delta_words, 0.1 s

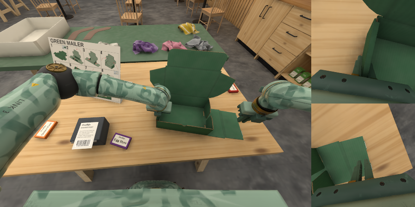R 408 470 254, 7 99 11, 97 -5 -22, 8. L 21 511 327, 5 94 33, 99 0 -17, 9. Base. Head 0 53. Camera 531, 0 80 60, 100 0 0

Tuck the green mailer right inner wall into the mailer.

R right 46 down 20 near 9 tipnear 5 ccw 3 tipleft 1 open 1 L left 2 down 12 away 1 tipaway 1 close 1 B500500500 E499500
